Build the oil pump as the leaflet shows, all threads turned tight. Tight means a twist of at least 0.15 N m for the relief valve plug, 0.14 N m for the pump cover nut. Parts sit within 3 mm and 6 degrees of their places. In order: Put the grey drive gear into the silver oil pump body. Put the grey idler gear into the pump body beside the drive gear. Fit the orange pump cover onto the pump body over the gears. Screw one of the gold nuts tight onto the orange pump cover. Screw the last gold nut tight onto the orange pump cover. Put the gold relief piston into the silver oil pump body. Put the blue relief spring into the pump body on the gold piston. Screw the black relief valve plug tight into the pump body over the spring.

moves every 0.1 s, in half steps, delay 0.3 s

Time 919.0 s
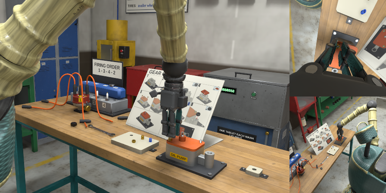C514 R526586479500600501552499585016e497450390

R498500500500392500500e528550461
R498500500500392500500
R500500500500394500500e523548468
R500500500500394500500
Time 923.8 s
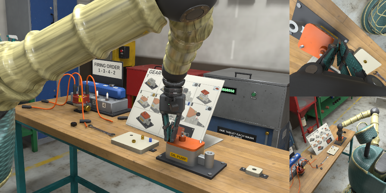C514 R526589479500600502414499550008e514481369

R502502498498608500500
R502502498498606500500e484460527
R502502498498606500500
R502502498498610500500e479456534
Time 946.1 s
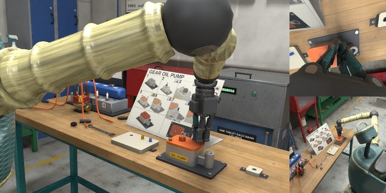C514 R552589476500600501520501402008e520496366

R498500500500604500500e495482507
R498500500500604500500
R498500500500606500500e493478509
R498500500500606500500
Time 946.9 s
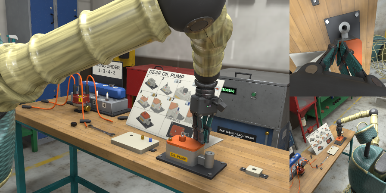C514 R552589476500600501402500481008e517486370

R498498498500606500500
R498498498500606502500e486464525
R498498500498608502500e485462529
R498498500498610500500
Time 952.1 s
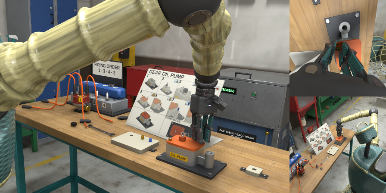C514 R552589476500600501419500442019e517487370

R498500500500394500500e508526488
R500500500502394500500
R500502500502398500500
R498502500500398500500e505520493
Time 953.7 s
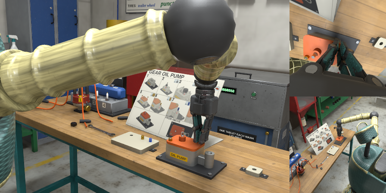C514 R552590476500600501575501434008e521500364

R498498500500600500500
R498498500500602500500e495482507
R498498500500602500500
R498498500500602500500e495482507
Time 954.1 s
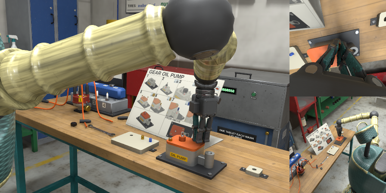C514 R552590476500600501529501404008e520498365

R498498500500602500500
R498498500500602500500e495482507
R498498500500602500500
R498498500500604500500e494478511
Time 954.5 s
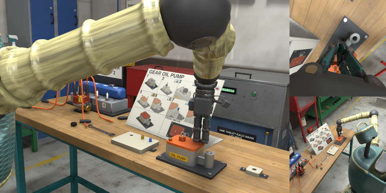C514 R552590476500600501454501411008e519494367

R498498500500606500500
R498498500500608502500e492474514
R498498500500608502500
R498498500500606500500e491470516
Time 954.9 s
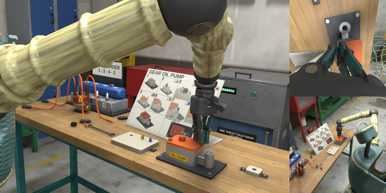C514 R552590476500600501405500469008e518489369

R498498500498606500500
R498496500498608500500e488466522
R498496500498608500500
R498496500500606500500e484460527
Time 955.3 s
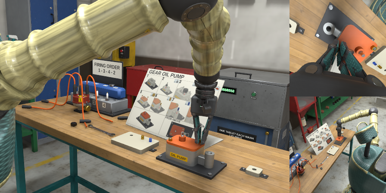C514 R552590477500600502412499547008e516483372

R498496500500606500500
R498496500500606502500e481456534
R498498500500610502500e480456538
R498498500498614500500e477452546
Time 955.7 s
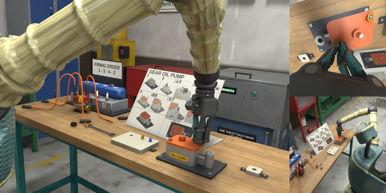C514 R552590477500600502482498598008e512472379

R498498500498616500500
R498498500498616502500e470448560
R498498500498616500500e468450564
R498498500498616500500
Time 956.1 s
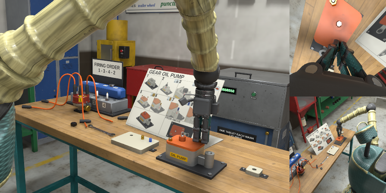C514 R552590477500600502563498578008e507462389

R498498500498618500500e461450580
R498498500498614500500
R498498500498608500500e461462578
R498498500498584500500
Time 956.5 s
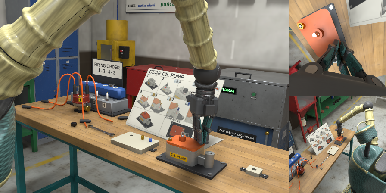C514 R552590477500600502600500502008e500451404

R498498500498546500500e477482546
R498498500498522500510
R498496500498512500508e487490529
R500496500498508500500
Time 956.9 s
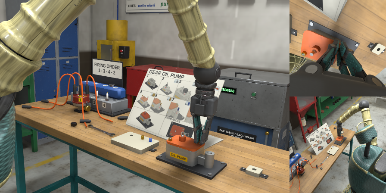C514 R552590477500600502583501444008e493446417

R500498500500504500500
hold
R500500500500500500500
hold
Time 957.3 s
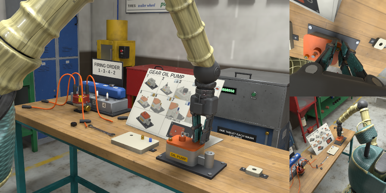C514 R552590477500600501579500438016e491444421

R498500502
hold
hold
hold
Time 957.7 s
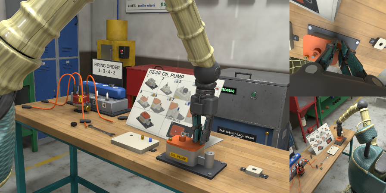C514 R552590477500600501579501438016e491444421

hold
R498496500500490500503e493496509
R498494500500472500500e491494508
R498494500500440500500
R500498500500412500500e526518441
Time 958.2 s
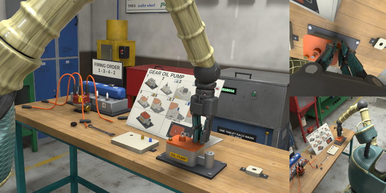C514 R552590477500600501579501439016e491444421

R502500498500394500500e538530423
R502500500500386500500
R498500502502384500500e541542418
R496500503502382500500e542548416
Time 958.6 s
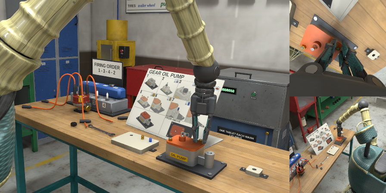C514 R552589477500600501599500486019e495447411

R500500498500382500500e539552422
R502500500500382498500
R498500502500384500500e532554438
R496500503500384500500
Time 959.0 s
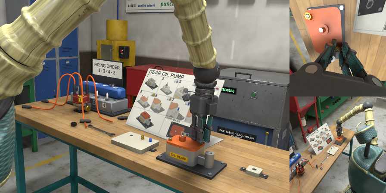C514 R552589477500600501574499567019e504457394

R500500500500386500500e528554449
R500500500500388500500
R498500500500390500500e522548460
R498498500500392500500
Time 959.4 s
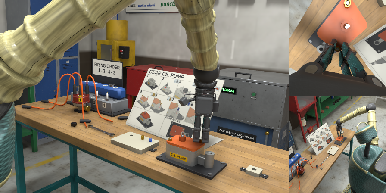C514 R552589477500600501496499600019e510468382

R498500500500392500500e515542471
R498500502500394500500
R500500502500394500500e514538475
R498498502500394500500
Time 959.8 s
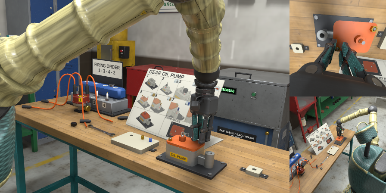C514 R552589476500600501424499564019e514478375

R498500500502394500500e511534480
R498500500500394500500
R500500500500394500500e509530484
R498498502500392500500
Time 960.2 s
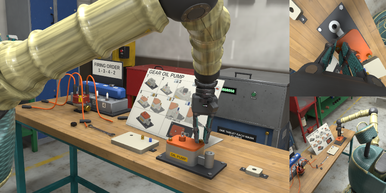C514 R552589477500600501400500490019e517485370

R498500500500392500500e508528486
R498498500500396500500
R500498500500398500500e506524489
R500500500502398500500
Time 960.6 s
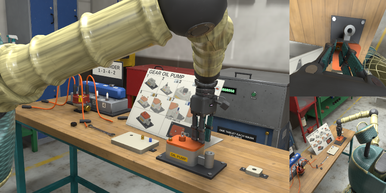C514 R552589477500600501431500428019e518490368

R498502500502400500500
R498502502500398500500e505520495
R498502502500398500500
R500502500500408500500
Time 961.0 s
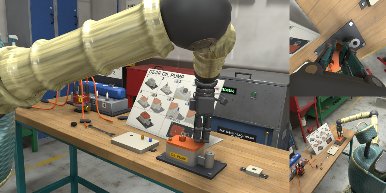C514 R552589476500600501511501401019e520496366

R500500500500438500500
R498500502500468500481
hold
hold
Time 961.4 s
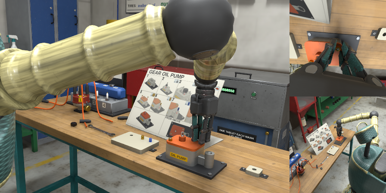C514 R553590476500600501573501431019e520498365

R498498500500500500500
R498498500500504500500e501506496
R498498500500512500500
R498498500500532500500
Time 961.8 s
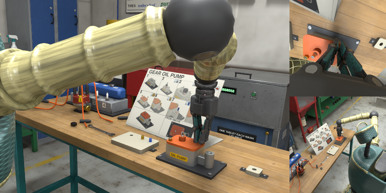C514 R553590476500600501578501438008e521499365

R498498502500564500500
R498498502500588500500e497488505
R498498502500598500500
R498498500500602500500e495484505
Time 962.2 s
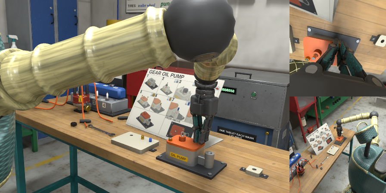C514 R553590476500600501571501429008e521499365

R498498500500602500500
R498498500500602500500e495482507
R498498502500604500500
R498498502500604500500e495480509
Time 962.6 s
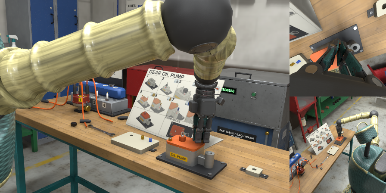C514 R553590476500600501508501400008e520495366

R498498502500602500500
R498498500500602500500e492474512
R498498500500604500500e492476514
R498498500500606502500
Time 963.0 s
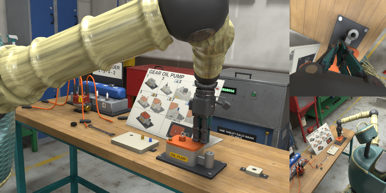C514 R552590476500600501436501423008e519491368

R498498500500608502500e491470518
R498498500500606500500e491470518
R498498500498608500500
R498498500498608502500e486462527
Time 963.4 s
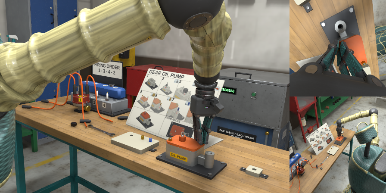C514 R552590476500600502400500501008e516483372

R498498500498606500500e486464527
R500498500498606500500
R500496500500608500500e482456536
R500498500500610500500
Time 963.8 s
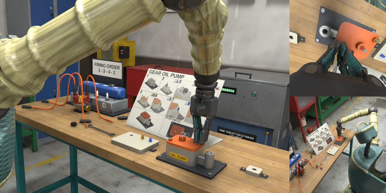C514 R552590477500600502432499573008e513476377

R500498500500610500500e477452544
R500498500498612500500
R500498500498612500500e471450558
R498498500498612500500
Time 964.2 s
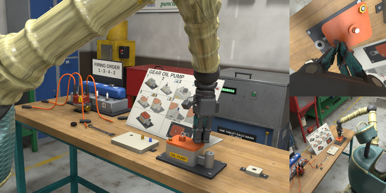C514 R552590477500600502507498600008e509466385

R498498500498612500500e467450567
R498498500498614500500
R498498500498614500500e462456577
R498498500498612500500
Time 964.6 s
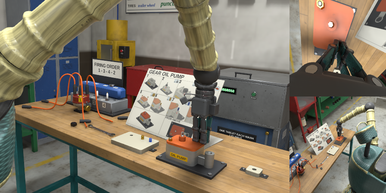C514 R552590477500600502579499561008e502455398

R498498500498610500500e461466580
R498498500498600500500
R498498500498588500500
R498496500498564500500e464480577
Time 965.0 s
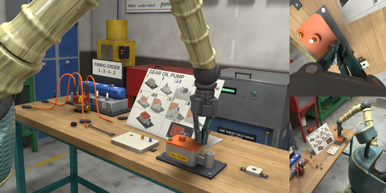C514 R552591477500600502598500480008e494447414

R498496500498538500500e469486566
R500496500500520500500
hold
hold
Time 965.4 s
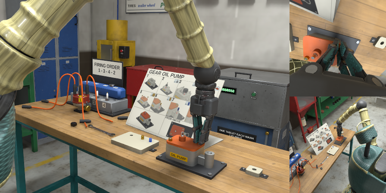C514 R552591477500600501572501431008e488443429

R498496500500502500511
hold
hold
R500500500
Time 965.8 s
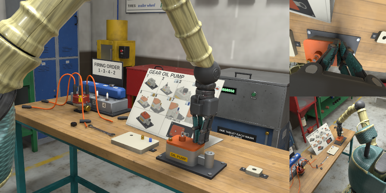C514 R552591477500600501568501427008e487443430

R500498502e494498511
R500490500e489494516
R494476503498494500500e478486514
R489456508500484500500e464474516
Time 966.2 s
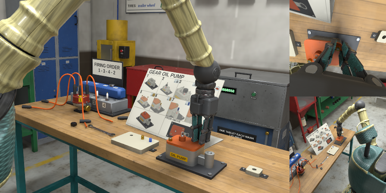C514 R552590477500600501568501426019e486442431

R479446518500466498517e449468523
R463452531500438498500e453470510
R446468542500414500500e475480484
R443486546500404500500e500490465
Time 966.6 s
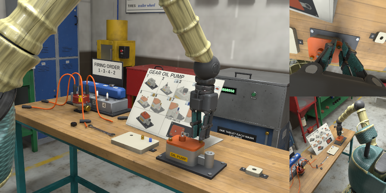C514 R551584478500600501574501433019e479437435

R441500549500398500500e516500461
R440506551500398500500e522508464
R438512553500396500500e529516469
R440522551500398500500e537524478
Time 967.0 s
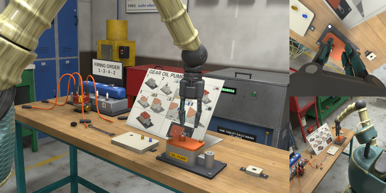C514 R540578487501600501600499490036e477434430

R440532551500396502500e544530484
R440536551500398502500e546534494
R437536549500398500500e547538500
R437536549500398500500e545540504
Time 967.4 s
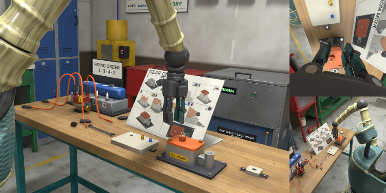C514 R526582498501600501577499564036e484439425

R441534549500402502500e544542509
R449532543500412502500e539540514
R459526535502430500500e530532511
R473514521502458500500
